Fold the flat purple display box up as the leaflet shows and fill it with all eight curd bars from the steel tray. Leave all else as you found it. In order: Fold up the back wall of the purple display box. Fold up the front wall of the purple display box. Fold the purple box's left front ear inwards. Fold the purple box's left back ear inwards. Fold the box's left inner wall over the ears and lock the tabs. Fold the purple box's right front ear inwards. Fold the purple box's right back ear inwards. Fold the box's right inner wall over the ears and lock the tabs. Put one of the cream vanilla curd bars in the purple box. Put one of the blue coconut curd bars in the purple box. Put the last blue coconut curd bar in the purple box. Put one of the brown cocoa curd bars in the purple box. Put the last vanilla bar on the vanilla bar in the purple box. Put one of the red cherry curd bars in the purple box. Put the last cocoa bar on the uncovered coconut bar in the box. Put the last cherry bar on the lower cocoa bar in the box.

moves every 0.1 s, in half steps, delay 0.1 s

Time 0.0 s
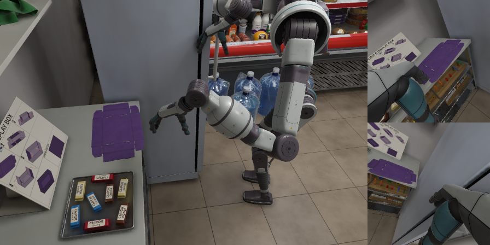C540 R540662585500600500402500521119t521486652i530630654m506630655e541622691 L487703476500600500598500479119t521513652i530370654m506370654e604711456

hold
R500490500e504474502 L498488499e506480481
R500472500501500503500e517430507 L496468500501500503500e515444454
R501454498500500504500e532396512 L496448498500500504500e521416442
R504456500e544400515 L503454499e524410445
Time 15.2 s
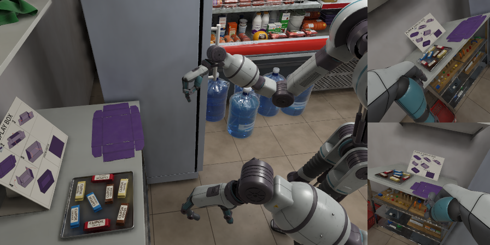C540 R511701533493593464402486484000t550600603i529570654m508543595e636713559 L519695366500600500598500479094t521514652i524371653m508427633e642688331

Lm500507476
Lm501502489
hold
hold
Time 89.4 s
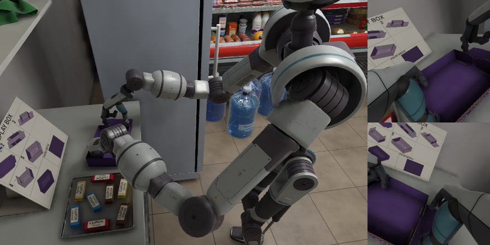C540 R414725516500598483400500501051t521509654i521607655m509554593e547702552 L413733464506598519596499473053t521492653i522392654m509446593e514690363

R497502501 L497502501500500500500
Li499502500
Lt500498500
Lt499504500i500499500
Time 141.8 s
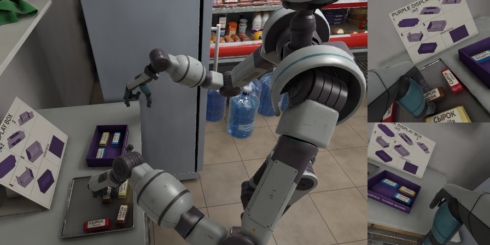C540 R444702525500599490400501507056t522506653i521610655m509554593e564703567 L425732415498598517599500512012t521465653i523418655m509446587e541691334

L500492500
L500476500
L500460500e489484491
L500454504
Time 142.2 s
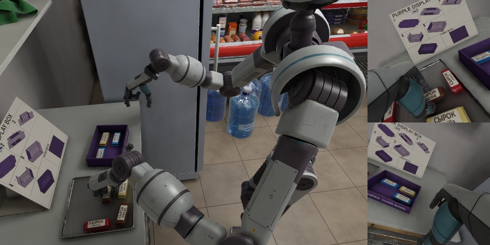C540 R444702525500599490400501507056t522506653i521610655m509554593e564703567 L425730415498598517599500512012t522465653i523418655m509446584e540691334

L500446511
L497438523501502498500
L493438545502504496500
L490450574500504496500
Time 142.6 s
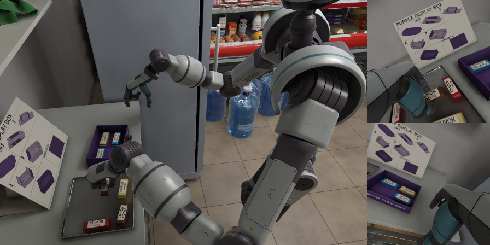C540 R445702524500599490400501507056t522506653i521610655m509554593e564703567 L425719417498598517599500512012t522465653i523418655m509446583e536688333

L487470599501506494500
L485484615501506494500e433510584
L482492621499506493500
L483498619499506493500
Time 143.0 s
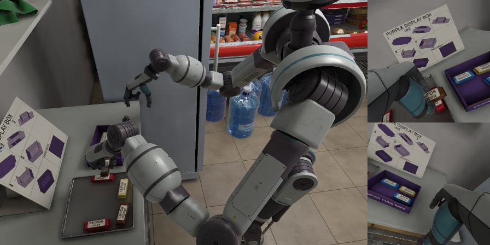C540 R444702525500599490400501507056t522506653i521610655m509554593e564703567 L423712436503598518600496508012t522465653i523418655m509446583e524690347

L485502609501506494500
L489508596502506496500
L491516581502504496500
L491528570
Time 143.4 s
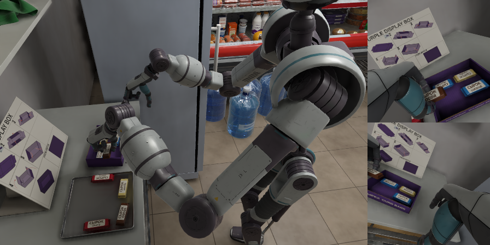C540 R444702525500599490400501507056t522506653i521610655m509554593e564703567 L420712458508598517600491504012t522465653i523418655m509446583e514691366

L492528549501502498500
L497516523
L498502504
hold
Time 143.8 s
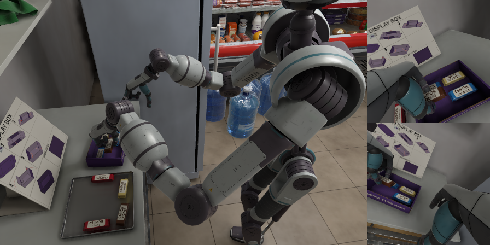C540 R444703525500599490400501507056t522506653i521610655m509554593e564703567 L419717469510598517599489502012t522465653i523418655m509446583e511692375

hold
hold
L499522502e504502495
L502544501
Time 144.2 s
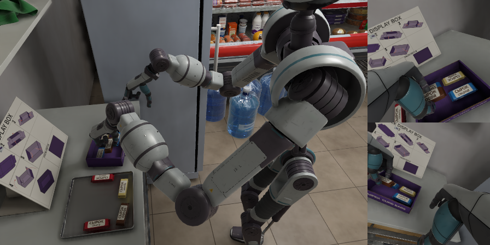C540 R445702525500599490400501507056t522506653i521610655m509554593e564703567 L419717469510598518599490502012t522465653i523418655m509446583e512693374

L503554499
L504546500
L504536500
L504530502
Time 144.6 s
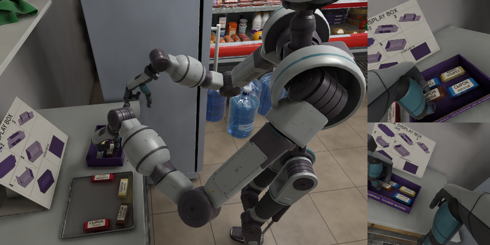C540 R444702525500599490400501507056t522506653i521610655m509554593e564703567 L419726469510598518599489502012t522465653i523418655m509446583e514695374

L502524501
L503522499
L501514498
hold
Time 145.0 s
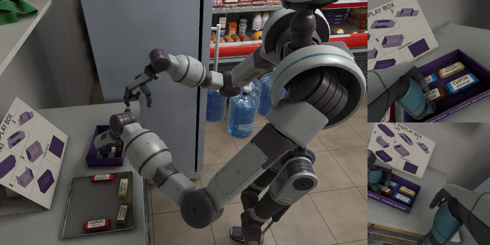C540 R444702525500599490400501507056t522506653i521610655m509554593e564703567 L420732469510598518599489502012t522465653i523418655m509446583e516697374

L500500500
hold
hold
Lt500497500
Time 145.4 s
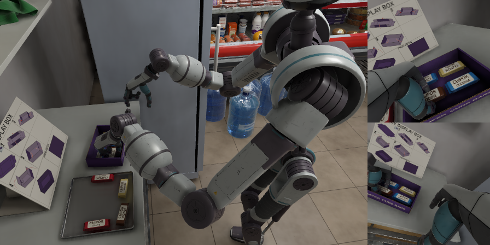C540 R444702525500599490400501507056t522506653i521610655m509554593e564703567 L420732469510598518599490502012t522465653i523418655m509446583e517697374

Lt500499500i500501500
Lt500501500i500499500
L500498500
L498484499t500501500i500499500
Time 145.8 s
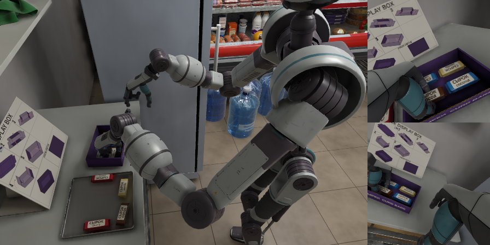C540 R445702525500599490400501507056t522506653i521610655m509554593e564703567 L420732469510598518599490502014t521466653i523417655m509446583e517697374

L496466500t500501500i500499500
L496452500t500503500i499497500
L496448498498500499500t500504500m500500503e480480496
L500440489m500500506e481478488
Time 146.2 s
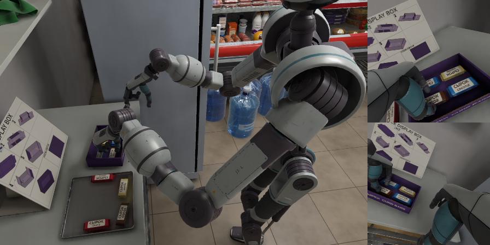C540 R444702525500599490400501507056t522506653i521610655m509554593e564703567 L419725469510598518599490502017t521468653i522415655m509446583e515695374

L503432473499500502500i500499500m500500507e487478475
L518444444500500504500t500501500m500500503
L530462415500500504500m500500503
L541484396500502504500m500500503
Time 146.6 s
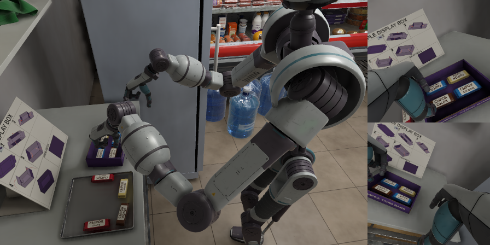C540 R444703525500599489400501507056t522506653i521610655m509554593e564703567 L421713461507598517600492502020t521470653i522413655m509446590e513691369

L542496388499502506500
L545510387499502506500e570490389
L544516388500500504500e574484390
L539524399500500504500e575482404
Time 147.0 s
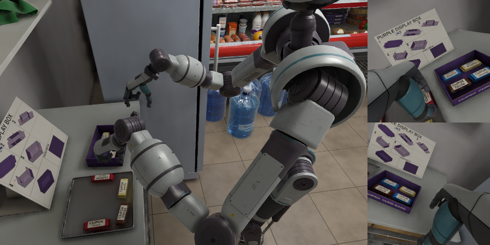C540 R445702524500599489400501507056t522506653i521610655m509554593e564703567 L430713438503599517600497501020t521471653i522413655m509446593e525691347

L536530411500502504500e571480417
L532536422
L528538431499500502500
L517524457
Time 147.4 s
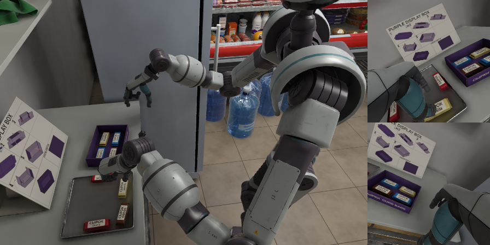C540 R445702525500599489400501507056t522506653i521610655m509554593e564703567 L437719420500599517600500501020t521471653i522413655m509446593e540687329

hold
hold
hold
hold
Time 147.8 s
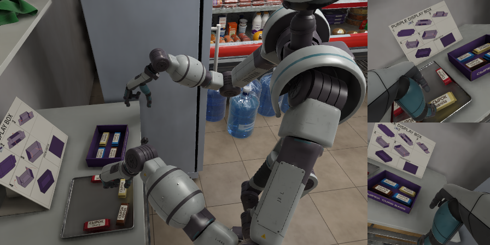C540 R444702525500599490400501507056t522506653i521610655m509554593e564703567 L438721416500599517600500501020t521471653i522413655m509446593e545685325

hold
L504510515500498500500
L506520531
L506528531500498500500
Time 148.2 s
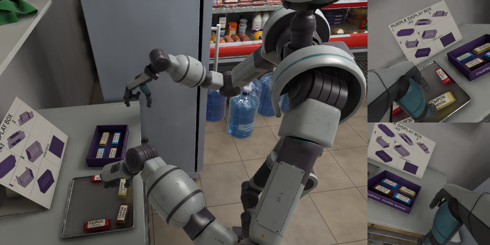C540 R445702524500599490400501507056t522506653i521610655m509554593e564703567 L439723418500599517600500502020t521471653i522413655m509446593e545686325

L501526518500498500500
L501526507
L502524501
L498516499
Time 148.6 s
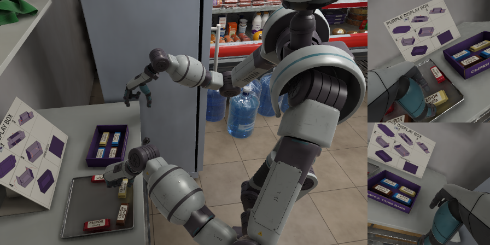C540 R444702525500599490400501507056t522506653i521610655m509554593e564703567 L439728422500599517600500503020t521471653i522413655m509446593e545690329

L494506499
L491500500
L492500499
L494500498
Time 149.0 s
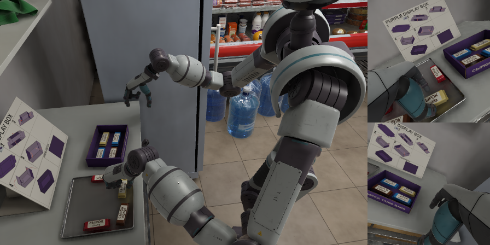C540 R444702525500599490400501507056t522506653i521610655m509554593e564703567 L438729422500599517600500503021t521471653i522413655m509446593e545691330

hold
hold
hold
L502502501
L504506502
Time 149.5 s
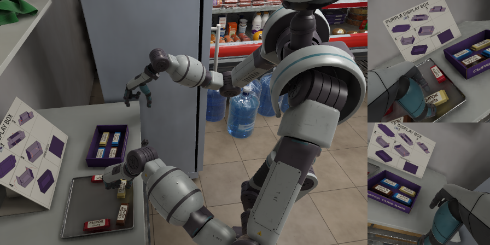C540 R444702525500599490400501507056t522506653i521610655m509554593e564703567 L438729421500599517600500503021t521471653i522413655m509446593e545691330

L504514502
L504518502
L502514501
hold
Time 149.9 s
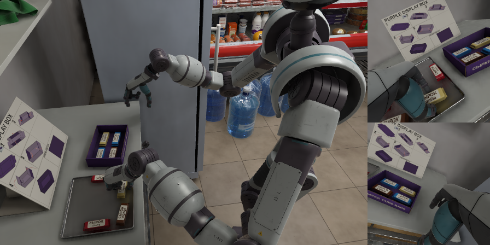C540 R444702525500599490400501507056t522506653i521610655m509554593e564703567 L438732422500599517600500503021t521471653i522413655m509446593e546691330

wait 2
Lt500496500i500504500
Lt500495500i500505500
Lt500495500i500505500
Lt500496500i501506500
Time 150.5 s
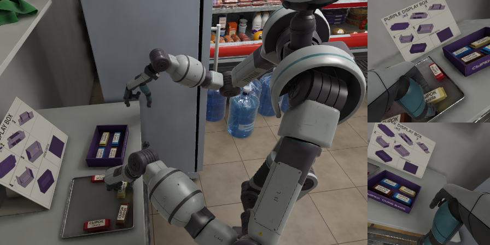C540 R444702525500599490400501507056t522506653i521610655m509554593e564703567 L438732422500599517600500503016t521468653i523416655m509446593e546692331

Lt500499500i501506500
Lt500498499i500503499
Lt500496499i500504499m500500497
Lm500501496
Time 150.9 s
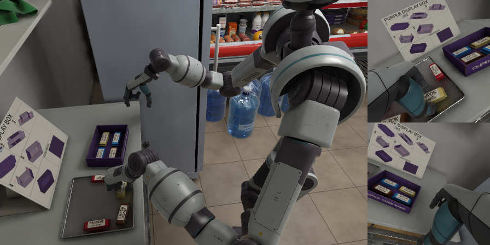C540 R444702525500599490400501507056t522506653i521610655m509554593e564703567 L438732422500599517600500503014t521467653i523420655m509446593e546692331

Lt501493499i501505499
Lm500500496
hold
Lt501495499m500500496
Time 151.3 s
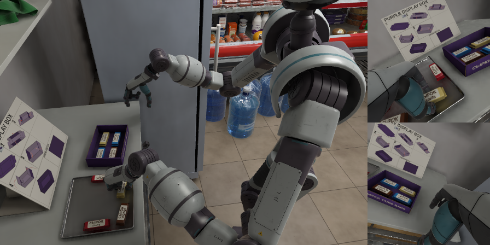C540 R444702525500599490400501507056t522506653i521610655m509554593e564703567 L438732422500599517600500503012t521466653i523419655m509447588e546692331

hold
L500490500m500499497
L500474500
L499458502
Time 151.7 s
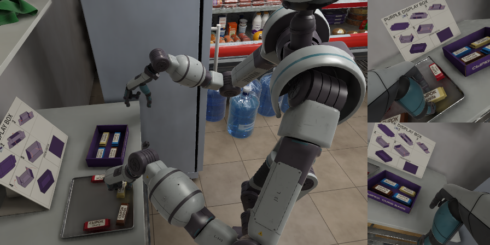C540 R444702525500599490400501507056t522506653i521610655m509554593e564703567 L438732422500599517600500503012t522466653i523419655m509446584e546692331

L497450507502500501500e483484495
L491442520
L484434537499500502500
L476444561498500504500
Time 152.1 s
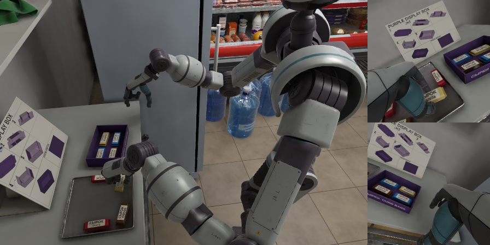C540 R444702524500599490400501507056t522506653i521610655m509554593e564703567 L437722423499598518600501503013t522466653i523419655m509445583e542689330

L462458588500500504500
L452474610500500504500
L447484621499500506500
L448492626499500508500e433516608
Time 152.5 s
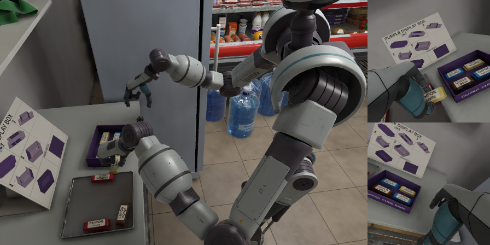C540 R445702525500599490400501507056t522506653i521610655m509554593e564703567 L430712440496598518600503503013t522466653i523419655m509445583e530692345

L448496624499500508500e438510608
L447500621500500509500e447506608
L447502621500500509500e453502608
L452504615501500507500e460498602
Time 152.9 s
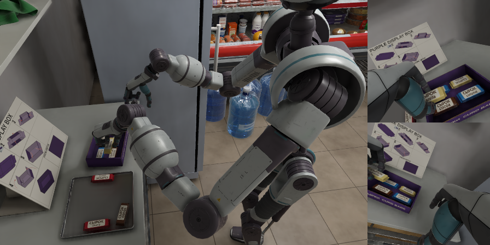C540 R444702525500599490400501507056t522506653i521610655m509554593e564703567 L419711466492598517600508502013t522466653i523419655m509445583e517695368

L458508602501500507500e467496590
L462516586
L468526573499500506500
L477526553
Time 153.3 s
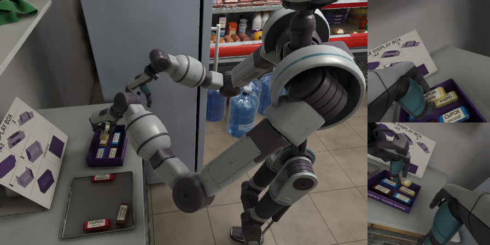C540 R444702525500599490400501507056t522506653i521610655m509554593e564703567 L410713488488598517599512502013t522466653i523419655m509445583e509694388

hold
L497504503
hold
L501502498
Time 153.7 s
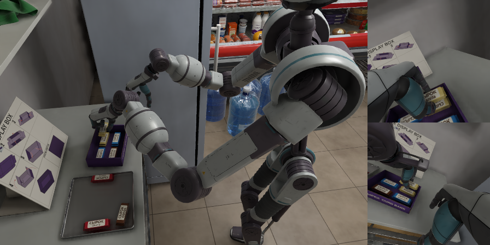C540 R444702525500599490400501507056t522506653i521610655m509554593e564703567 L407716495486598517599514502013t522466653i523419655m509445583e508694395

hold
L500504500
L497522501
L493540501
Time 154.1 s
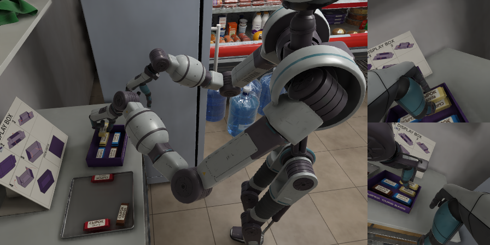C540 R444702525500599490400501507056t522506653i521610655m509554593e564703567 L407716495486598517599514502013t522466653i523419655m509445583e508694395

L493544501
L494534499501500503500
L496528500
L498524499
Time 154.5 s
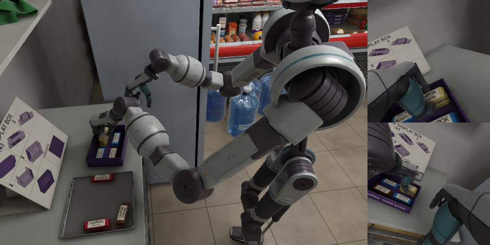C540 R444702525500599490400501507056t522506653i521610655m509554593e564703567 L406724495486597517599514502013t522466653i523419655m509445583e510696395

L499514502e499498497
hold
hold
hold
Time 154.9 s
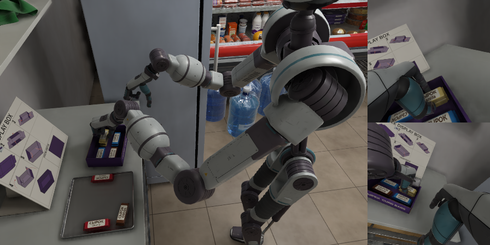C540 R444702525500599490400501507056t522506653i521610655m509554593e564703567 L405727495485597518599515502013t522466653i523419655m509445583e510696395

hold
hold
L501500498499500497500t500498499i500503499
Lt500499500i500501500
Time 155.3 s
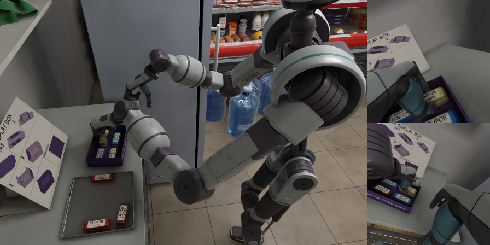C540 R445702525500599490400501507056t522506653i521610655m509554593e564703567 L405727495485597518599515502013t522466653i523419655m509445583e510696395

Lt500501500i500499500
L500498500
L503482499t500501500i500499500
L504464500t500501500i500499500
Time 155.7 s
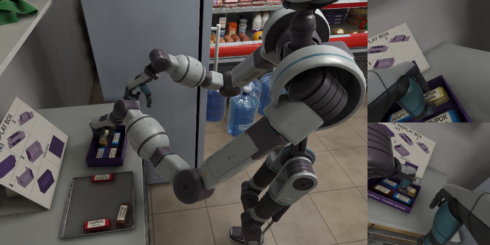C540 R444702525500599490400501507056t522506653i521610655m509554593e564703567 L405727495486598517599513502015t521467653i523418655m509445583e510696395

L508450497t500505500i499495500m500500501
L511448490500494500500t500506500i499493500m500500503
L519452467502484501500m500500507
L529458443504472500500t500502500m500500507
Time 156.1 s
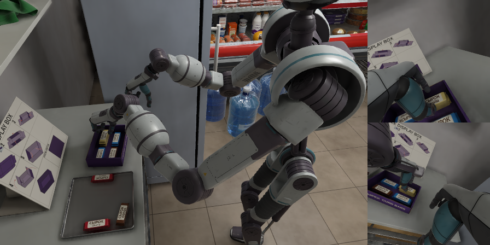C540 R444702525500599490400501507056t522506653i521610655m509554593e564703567 L407718494486598517599514504021t521471653i523413655m509445584e509695394

L539472415506460501500m500500506e534526462
L546482400508450501500e544532460
L549494388508444501500i500501499e551534463
L549500386508442501500e553536469
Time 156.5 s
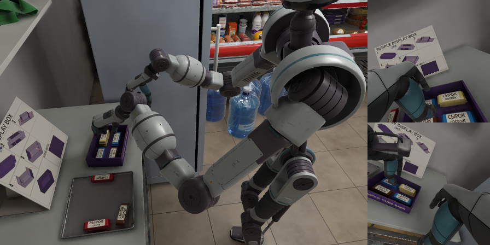C540 R444702525500599489400501507056t522506653i521610655m509554593e564703567 L414712478480596518594514530025t521473653i522410655m509446592e516699387

L548504384508442501500e554534471
L548508384508442501500e552532475
L548506384508440501500e551528478
L549510382506440501500e549524482
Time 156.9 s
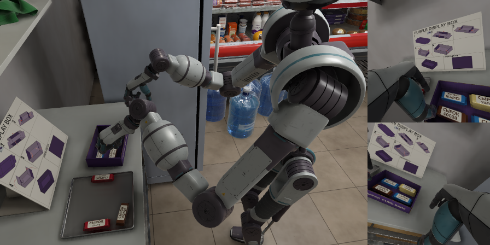C540 R445702525500599489400501507056t522506653i521610655m509554593e564703567 L423711454472595516574511566024t521473653i522412654m509446592e527707380

L549514382506442501500e550524480
L549516382506444501500e550522480
L548524384506446501500
L545524387506448501500e567536516
